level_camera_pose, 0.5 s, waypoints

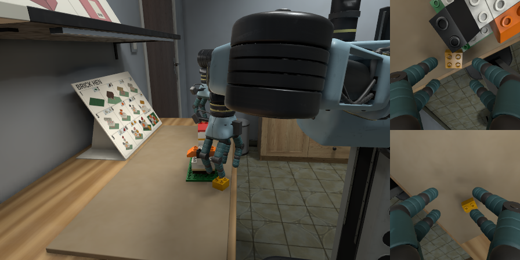R 40 258 897, -5 100 -4, -71 -1 70, 46, tips 18 -31 131, 19 32 131, -19 31 131, -19 -31 131. L 59 283 547, 0 100 0, 65 0 76, 46, tips 18 31 131, 19 -31 131, -19 -31 131, -19 31 131. Base. Camera 1157, -1 32 95, 100 4 0
R510565474495600496429499570046t500500500i500500500m500500500r500500500 L515571387500600500565500576046t500500500i500500500m500500500r500500500 B500500500

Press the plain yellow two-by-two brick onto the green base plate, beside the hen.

R512571491498600493404500530045
